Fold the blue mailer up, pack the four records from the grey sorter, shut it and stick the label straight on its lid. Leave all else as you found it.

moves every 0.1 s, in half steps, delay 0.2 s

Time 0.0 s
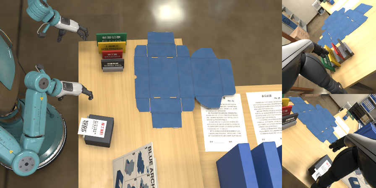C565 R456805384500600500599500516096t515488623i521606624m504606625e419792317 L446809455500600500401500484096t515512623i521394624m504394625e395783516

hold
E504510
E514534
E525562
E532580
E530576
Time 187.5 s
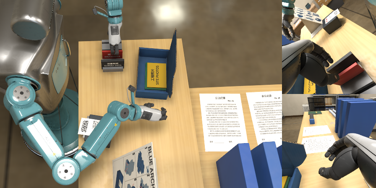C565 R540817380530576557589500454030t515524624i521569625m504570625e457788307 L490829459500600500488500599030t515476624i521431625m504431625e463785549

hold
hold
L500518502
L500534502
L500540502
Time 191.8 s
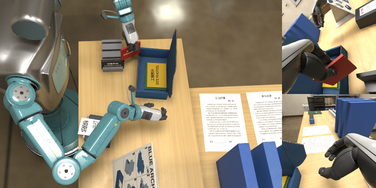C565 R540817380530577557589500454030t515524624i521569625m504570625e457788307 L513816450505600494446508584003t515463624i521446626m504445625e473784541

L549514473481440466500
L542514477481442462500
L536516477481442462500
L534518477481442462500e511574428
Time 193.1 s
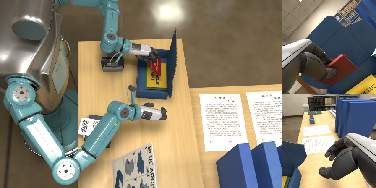C565 R540817380530577557589500454030t515524624i521569625m504570625e457788307 L537822439559581498419559504003t515463624i521446626m504445625e481811513

L514556500500500492500
L518568500500500490500
L516566500498502490500e482518502
L516564498498502490500i499512495e484516500
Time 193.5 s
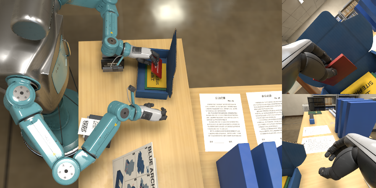C565 R540817380530577557589500454030t515524624i521569625m504570625e457788307 L539829439561579498421562504003t515463624i521446626m504445625e479814513

L514558500500500492500e486516496
L508536500
L502512500500500498500
hold
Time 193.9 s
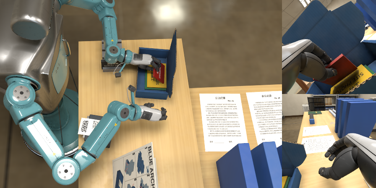C565 R540817380530577557589500454030t515524624i521569625m504570625e457788307 L542841439566575497425566504003t515463624i521446626m504445625e475817513

hold
L500500500
L504500500500500502500t501492498i499506498m500503499
L508498500500500508500t500501500i500501500m500501500
L512498500500500510500i500499500m500499500
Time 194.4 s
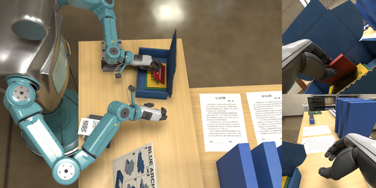C565 R540817380530577557589500454030t515524624i521569625m504570625e457788307 L542842438567575497426567504003t515463624i521446626m504445625e475818513

L514496500500500512500t500501500i500498500m500498500
L512500500500500518500t500501500i500497500m500497500
L506502500503500526500t500502500i500497500m500497500
L502506500503500536500t500508499i500491499m500492499
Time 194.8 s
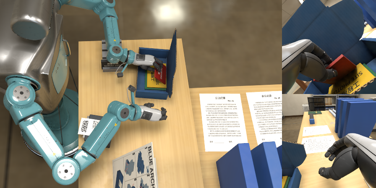C565 R540817380530577557589500454030t515524624i521569625m504570625e457788307 L544842438562579497421562504007t515466625i521444626m504444626e476817512

L498512500503500546500t500511499i500488499m500488499e526476491
L496516500503500550500m500490500e528474487
L492520500503500550500t500505500e524478486
L490522500503500550500
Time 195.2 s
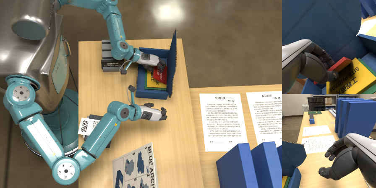C565 R540817380530577557589500454030t515524624i521569625m504570625e457788307 L544844438540591498409540504021t515472624i521436625m504436625e480813511

L490524500503500548500
L488520500503500542500
L484514500503500534500t500497500
L488488500500500518500t500493499i500502499
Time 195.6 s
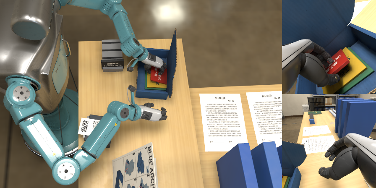C565 R540817380530577557589500454030t515524624i521569625m504570625e457788307 L541848439506600500400506505035t515480625i521431625m504429625e485809507

L492456500500500502500t501489498i499506499m501503499
L496434502500500494500t500499500i500500501m501500500
L498428500500500492500i500498501e514470506
L500442500500500494500m500499500
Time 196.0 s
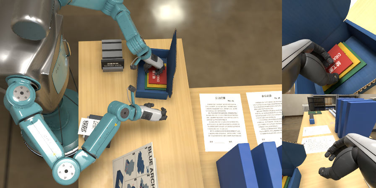C565 R540817380530577557589500454030t515524624i521569625m504570625e457788307 L538846439492600500400492505026t515473624i521433624m504431625e487807506

L500472500
hold
hold
hold
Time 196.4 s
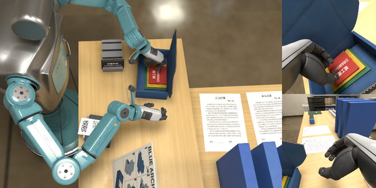C565 R540817380530577557589500454030t515524624i521569625m504570625e457788307 L538835439496600500400496505029t515475624i521431625m504431625e489803506

L476486504498524498500
L452474509498546498500
L438468515500558498500
L434466515500562498500
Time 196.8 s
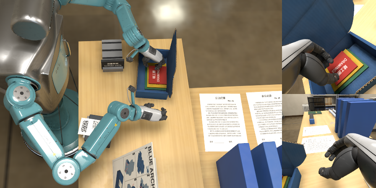C565 R540817380530576557589500454030t515524624i521569625m504570625e457788307 L535833439497600500401497516029t515475624i521431625m504431625e488803508

L434466513498564498500
L434468513498564500500
L432476515498564500500
L428484515498564500500
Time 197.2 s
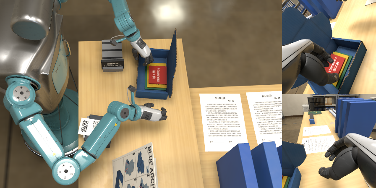C565 R540817380530576557589500454030t515524624i521569625m504570625e457788307 L521826442499600501417499557029t515475624i521431625m504431625e484800521

L424502518500564500500
L424516518500562500500e467488545
L424530516498558502500
L428538515498554502500
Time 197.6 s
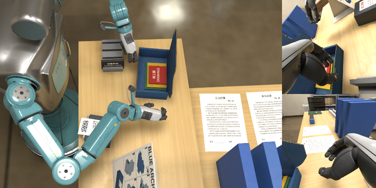C565 R540817380530576557589500454030t515524624i521569625m504570625e457788307 L506824445500600501451500587029t515475624i521431625m504431625e478796532

L438538513500546502500
L450530511500536502500
L472518507500522500500
hold
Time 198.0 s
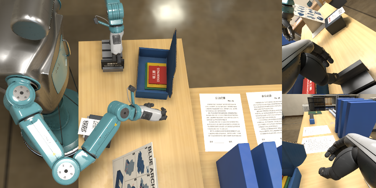C565 R540817380530577557589500454030t515524624i521569625m504570625e457788307 L492831448500600500485500599029t515475624i521431625m504431625e471796539

hold
L500500500
hold
L500508500
L500526500
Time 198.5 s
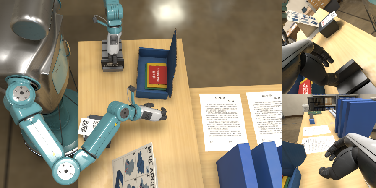C565 R540817380530577557589500454030t515524624i521569625m504570625e457788307 L490833448500600500491500600029t515475624i521431625m504431625e469797540

L500538500
L500540500
L500538500
L498536500
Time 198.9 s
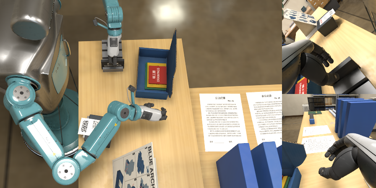C565 R540817380530577557589500454030t515524624i521569625m504570625e457788307 L490838448500600500491500600029t515475624i521431625m504431625e468798540

L500526500
L500512500
hold
hold
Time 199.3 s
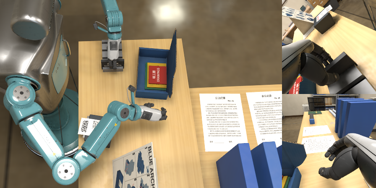C565 R540817380530577557589500454030t515524624i521569625m504570625e457788307 L490845448500600500491500600029t515475624i521431625m504431625e466801540

L500500500t500497500i500503500m500502500
Lt500495500i500505500m500504500
Lt500495500i500505500m500504500
Lt500495500i500505500m500504500
Lt500496500i500505500m500504500
Lt500496500i500505500m500504500
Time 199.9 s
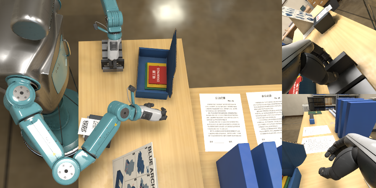C565 R540817380530577557589500454030t515524624i521569625m504570625e457788307 L490845448500600500491500600022t515471624i521435625m504434625e466801540

Lt500496500i500506500m500504500
Lt500496500i500506500m500504500
Lt500498500i500506500m500504500
Lt500501499i500501499m500504500
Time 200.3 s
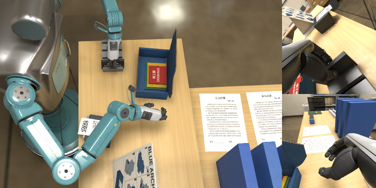C565 R540817380530577557589500454030t515524624i521569625m504570625e457788307 L490845448500600500491500600012t515467624i521441626m504439625e466801540

Lm500505500
Lm500505500
Lt500497500i500503500m499500500
Lt501490498i499506499m500500499
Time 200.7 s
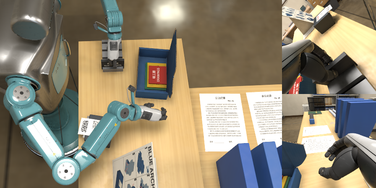C565 R540817380530577557589500454030t515524624i521569625m504570625e457788307 L490845448500600500491500600010t515468624i521443625m504443625e466801540

Lt501484496i499510497m500502498
Lt501483495i499510496m501504498
Li499512496m500506498
hold
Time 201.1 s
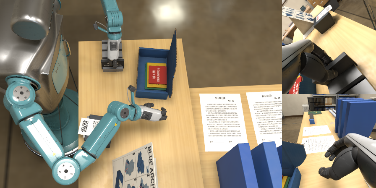C565 R540817380530577557589500454030t515524624i521569625m504570625e457788307 L490845448500600500491500600008t515467624i521444626m504443625e466801540

hold
Li500511495
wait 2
L500470500
L500440500
L500418500500500500500
L504412500500498500500
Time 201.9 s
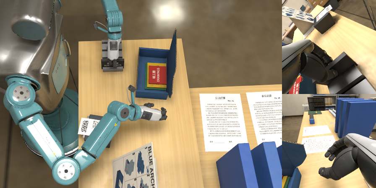C565 R540817380530577557589500454030t515524624i521569625m504570625e457788307 L490843448500600500491500600007t515466624i522445625m504444625e467801540

L528414495498486500500
L556426489496470500500
L586448482494452498500
L608468478492440496500
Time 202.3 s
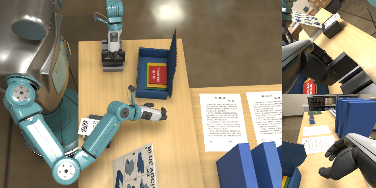C565 R540817380530577557589500454030t515524624i521569625m504570625e457788307 L492825448500600499487501599007t515466624i522445625m504444626e471794539

L612482478488434492500
L602490482486434486500
L582498484486436478500
L562506487483438472500
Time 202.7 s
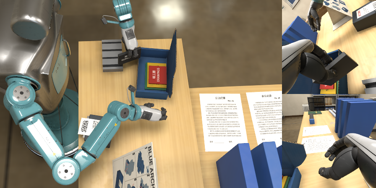C565 R540817380530577557589500454030t515524624i521569625m504570625e457788307 L512817444504600494450507586007t515466624i522445625m504444626e478794533

L548512487481440466500e495546474
L540514489481442464500
L536516487481442464500
L534516487483444464500
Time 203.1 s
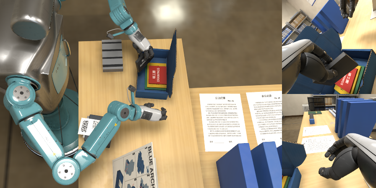C565 R540817380530577557589500454030t515524624i521569625m504570625e457788307 L528818441525596489420526555007t515466624i522445625m504444626e479800528

L532516489483448466500
L526514491485454470500
L514510494492472482500
L504504496498490492500
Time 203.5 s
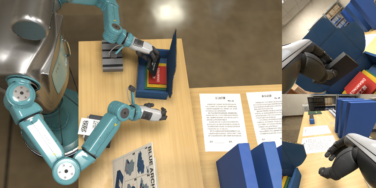C565 R540817380530577557589500454030t515524624i521569625m504570625e457788307 L536821439551586493416551516007t515466624i522445625m504444626e478814516

hold
hold
hold
L506526500500500496500e494504504
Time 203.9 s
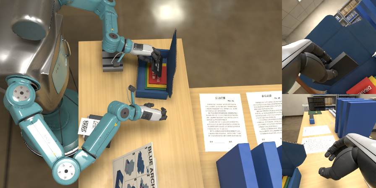C565 R540817380530577557589500454030t515524624i521569625m504570625e457788307 L539822439558581497419558504007t515466624i522445625m504444626e477818511

L514554500500500492500e484512508
L516568500500500490500e478520506
L516566498500500490500e478520502
L514564498500500490500e480518498
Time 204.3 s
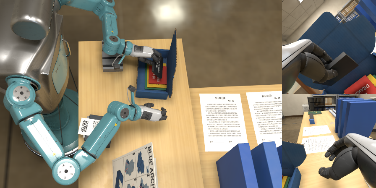C565 R540817380530577557589500454030t515524624i521569625m504570625e457788307 L540827439560580497421561504007t515466624i522445625m504444626e475819512

L514556500500500490500m501506497
L508536500
hold
hold
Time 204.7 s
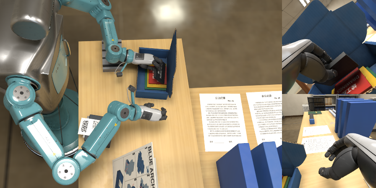C565 R540817380530577557589500454030t515524624i521569625m504570625e457788307 L544840438566575497425566504007t515466624i522445625m504444626e471823511

hold
L506500502500500504500t501492498i499505498m500503499
L512498500500500510500t500499500i500501500m500501500
L514498500500500512500t500501500i500499500m500499500
